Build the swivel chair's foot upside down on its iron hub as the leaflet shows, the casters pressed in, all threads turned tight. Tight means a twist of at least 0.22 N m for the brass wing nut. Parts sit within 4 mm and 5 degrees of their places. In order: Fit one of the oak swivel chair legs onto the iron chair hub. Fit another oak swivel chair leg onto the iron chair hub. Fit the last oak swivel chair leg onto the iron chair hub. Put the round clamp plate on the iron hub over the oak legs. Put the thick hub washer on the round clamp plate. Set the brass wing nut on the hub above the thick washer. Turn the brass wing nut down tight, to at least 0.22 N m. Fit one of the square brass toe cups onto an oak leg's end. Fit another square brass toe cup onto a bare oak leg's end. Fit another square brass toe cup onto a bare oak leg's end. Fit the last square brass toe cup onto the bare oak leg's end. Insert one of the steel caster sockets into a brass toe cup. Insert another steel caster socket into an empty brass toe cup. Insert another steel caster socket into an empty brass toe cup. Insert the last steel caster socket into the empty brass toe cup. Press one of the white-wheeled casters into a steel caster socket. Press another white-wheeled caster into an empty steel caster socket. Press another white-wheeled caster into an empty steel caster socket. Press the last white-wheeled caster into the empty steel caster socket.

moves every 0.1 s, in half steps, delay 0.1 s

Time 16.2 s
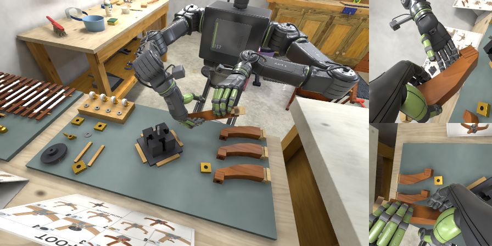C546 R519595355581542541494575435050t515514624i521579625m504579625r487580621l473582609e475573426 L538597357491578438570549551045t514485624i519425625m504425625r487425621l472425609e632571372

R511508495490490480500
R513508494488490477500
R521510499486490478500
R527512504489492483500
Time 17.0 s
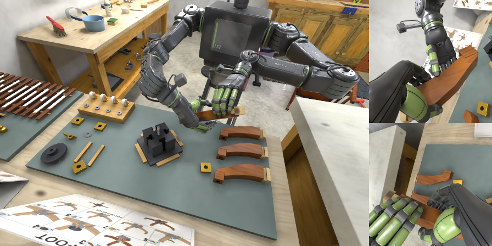C546 R529600356584531545515566427043t515517624i521576625m504576625r487576621l473578609e476584428 L538597357491578438570549551045t516485624i519425625m504425625r487425621l472426609e632571372

R517504513t500504500i500495500m500495500r500495500l500496500
R506500506t500504500i500495500m500495500r500495500l500496500 Li502532489m500516495r500507499l499502500
Ri500499500m500500501r500495500l500495500
Rt500503500i500501500m500501500r500495500l500495500
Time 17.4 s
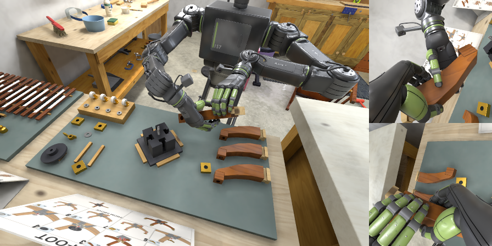C546 R532601358584531545515567427035t515522624i521572626m504572626r487571622l473573609e475585429 L538597357491578438570549551046t517485624i523425625m504425625r487425622l471425609e632571372

Rt500504500r500498500l500495500 Lt504440469i498530490l500505500
Rr500501500l500495500
Rt500504500r500501500l500495500
Rt500509498i500494499m500497499r500498499l500500499
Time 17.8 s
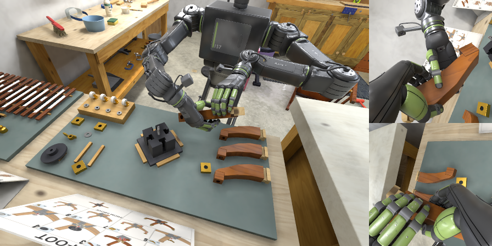C546 R532601358584531545515566427034t515525624i521573626m504573625r487571622l472568609e475585429 L538597358491578438570549551045t517485624i522425625m504425625r487425622l471425609e632571372

Rt503532488i500481495m500490497r500495499l500501500 Lt502450481i499524493m501512496r501506499l501504500
Rt506549473i499471490m500485495r501493498l501500500 Lt500482497i500508499m500504499r500502500l500501500
Rt508552468i499469488m501484495r501492498l500496500 Lt500501500i500499500m500499500r500499500l500499500
Rt508552468i499467487m501483494l500495499 Lt500503500i500497500m500497500r500497500l500497500
Rl500495499 Lt500504499i500495500m500495500r500495500l500495500
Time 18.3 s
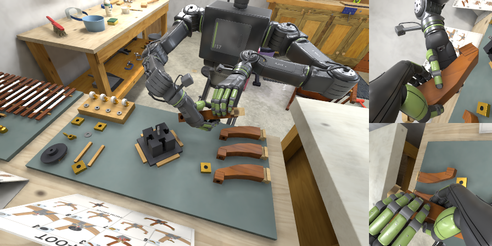C546 R532601358584531545515566427027t516529624i522571625m504571625r488570621l472569609e475585429 L538597357491578438570549551049t517488624i522423625m504424625r487424622l471424609e632571372

Rr500492498l500495499 Lt499512499i500486500m500486500r500487500l500486499
Rt504550468i501465486m501483494 Lt498508500i500489500m500491500r500492500l501489500
Ri502464485r501493498l500500501 Lt498503501i500497500m500496500
Rl500502501 L500496504t499501501i499499500m500498500r501496500l501497499
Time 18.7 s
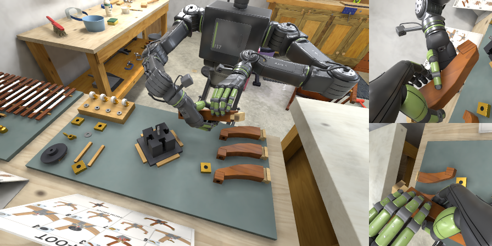C546 R532601358584530545515567427026t520530623i520572626m504570625r487567621l472564608e475585429 L538597357491578438570550551071t516497624i522411626m504412625r487414622l472410609e632571372

L502482515t499500500
R498496504 L504466528
R483494511498504508500 L505448544t500499500
R467494519496510517500 L506438553
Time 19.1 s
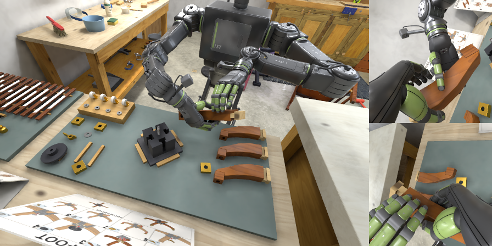C546 R531601358584531545514567427027t519529623i521572626m504570625r488568621l472566609e474585430 L538592361491578438570550551071t515497624i521411626m504411626r488410622l473412609e630568372

R451494527493516523500t502550468m500483493r500493498 L505442549
R440494533492520529500 L507460533e486468500
R439492534492520531500 L519488504509494499500
R440492533492520531500 L535516477519490500500
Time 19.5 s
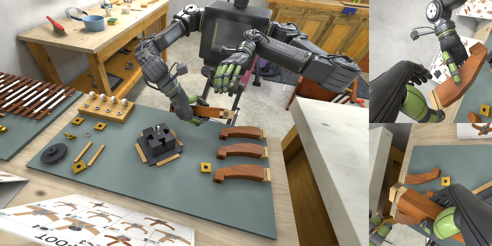C546 R520601363581548532492564423027t519529623i521572626m504570625r488568621l472567609e461583439 L540582369491578438570549552070t515496625i521411626m504411626r488410622l473412609e628562371

R442494532492520531500t501550468l501499500 L552534455527486502500
R442494532492518531500e455472545 L563544446532484501500
R442494532492518531500 L566546444534484502500
R440494533492520531500 L567546445534484502500
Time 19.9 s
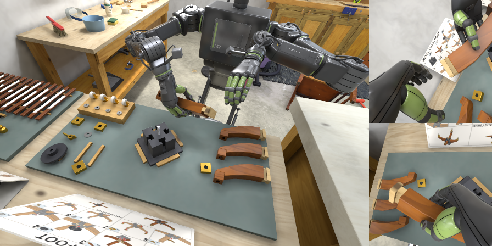C546 R507601369571568517467554422027t517529624i521572626m504570625r488569621l472567610e451578449 L551591360496589455563537568070t515496625i521411626m504411626r488410622l473412609e644566376

R440496533492520531500 L567546445536482501500
R442494532492520531500l501497499 L566548444536482501500
R442494532493520530500 L566546444534482502500
R441494530493520530500 L567546445532482501500
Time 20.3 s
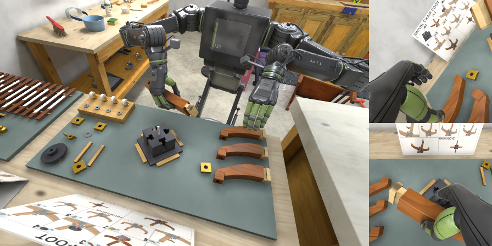C546 R493601375555584502444538426027t517529624i521572626m504570625r488569621l473567609e445574458 L566602349500598481553516583070t515496625i521411626m504411626r488410622l473412609e657569383

R442496532493520533500 L556538455527486502500e529500519
R442500532493520533500 L542528466522490500500e516496511
R442506532493520530500 L523512483512494500500
R442518532492520529500t501550469 L507504496
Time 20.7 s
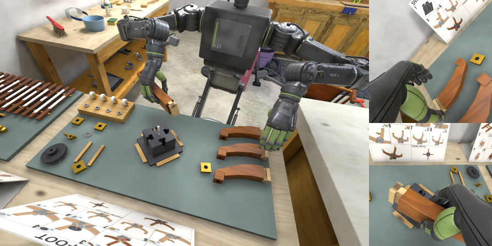C546 R480601381533594490426519435027t517529624i521572626m504570625r488568621l473567609e441572466 L577610340500600500545500589070t515496625i521411626m504411626r488410622l473412609e662569386

R449544528493516526500e490508533
R460568523495514522500
R475572516496510517500
R487560509
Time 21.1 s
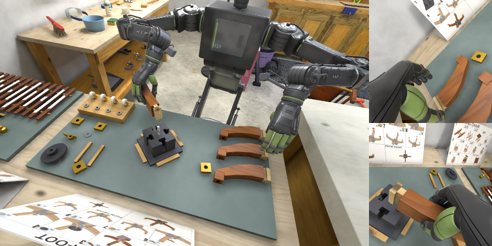C546 R469613386514598483417502444027t517529624i521571625m504570625r488569621l473567609e440576472 L577610340500600500545500590070t515496625i521411626m504411626r488410622l473412609e662569386

R496532505499502503500
hold
R501496502
hold
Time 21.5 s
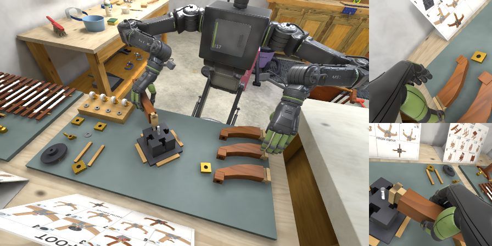C546 R467619387511598482416499445027t517529624i521571625m504570625r488569621l473567609e440578473 L577610340500600500545500590070t515496625i521411626m504411626r488410622l473412609e662569386

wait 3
R500496500
hold
R501496502
hold
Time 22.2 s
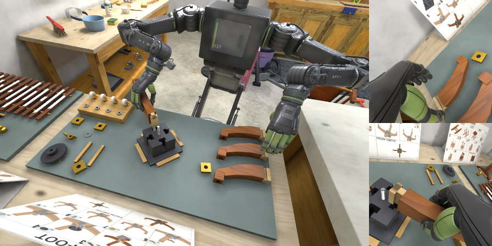C546 R467619386511598482416499445027t517529624i521571625m504570625r488569621l473567609e440578472 L577610340500600500545500590070t515496625i521411626m504411626r488410622l473412609e662569386

hold
R498504504499496503500
R496510505500494504500
R496514505502494503500t500550469m501482493l502497500
R497512502
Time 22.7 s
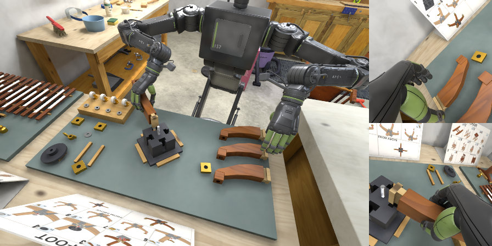C546 R467621387510598483418498442027t516529624i521571625m504570625r488569621l473567609e440579473 L577610340500600500545500590070t515496625i521411626m504411626r488410622l473412609e662569386

R498508501
R501504502i499467486
R501504502
R501506502
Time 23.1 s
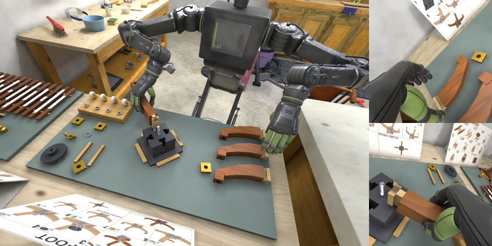C546 R466623387510598483419498442027t514528624i518570625m504570625r487569621l473567610e440579474 L577610340500600500545500590070t515496625i521411626m504411626r488410622l473412609e662569386

R501510502
R501512502t504551469i503466486l500497499
R499508503
hold
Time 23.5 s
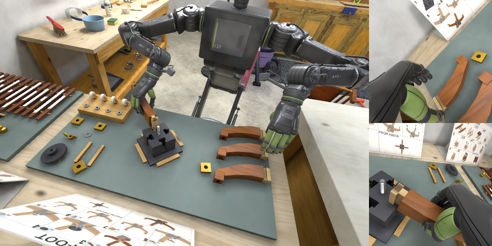C546 R466626387510598483419498442027t513528624i519570625m504570625r487569621l473567609e440581474 L577610340500600500545500590070t515496625i521411626m504411626r488410622l473412609e662569386

hold
hold
R499490503
R501482502503500501500t505551469i501467486l499496500
R502478499509502504500
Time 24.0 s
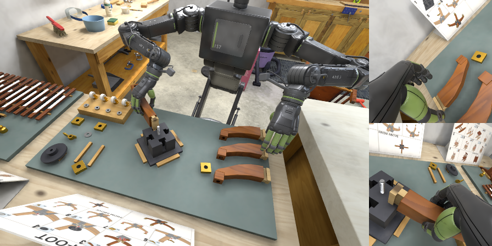C546 R466625387510598484418499442027t513528624i519570625m504570625r488569621l473568609e440580473 L577610340500600500545500590070t515496625i521411626m504411626r488410622l473412609e662569386

R502478496515504505500
R502486496512504504500l499498500e507484470
R502492499
R499496503
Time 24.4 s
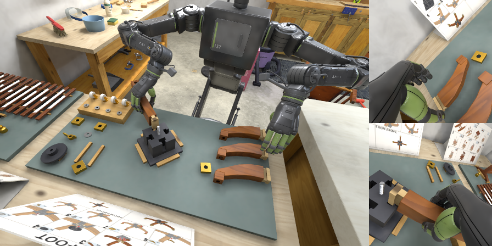C546 R467622386507599491417501444027t513528624i519570625m504570625r488569621l472568610e441578468 L577610340500600500545500590070t515496625i521411626m504411626r488410622l473412609e662569386

hold
hold
hold
R501498502496502498500
R501498502493502497500
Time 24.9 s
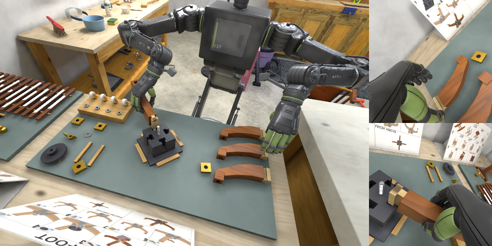C546 R467622386507599491417501444027t513528624i519570625m504570625r488569621l472568610e441578469 L577610340500600500545500590070t515496625i521411626m504411626r488410622l473412609e662569386

R499502503
R499508503t506551469l498498500
R501514502
R501514502
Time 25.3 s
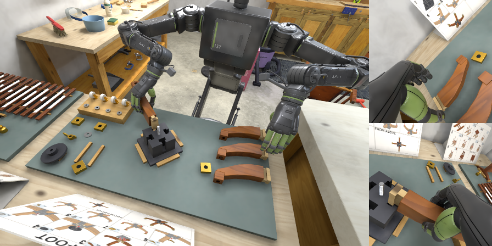C546 R467624386508599488417500445027t513528624i519570625m504570625r488569621l471568610e441579470 L577610340500600500545500590070t515496625i521411626m504411626r488410622l473412609e662569386

R499508503
hold
Rt506551469l500499499
R499496503
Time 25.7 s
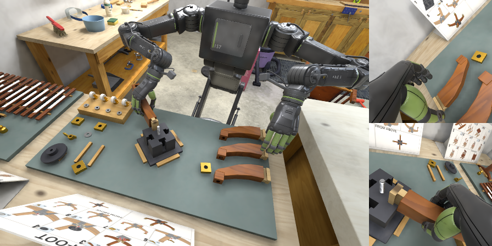C546 R467626386508599488417500445027t514528624i519570625m504570625r488569621l471568610e441580470 L577610340500600500545500590070t515496625i521411626m504411626r488410622l473412609e662569386

R499498503
R499508503504500502500t506551469r500492498l500496500
R501522502508500505500
R501538502
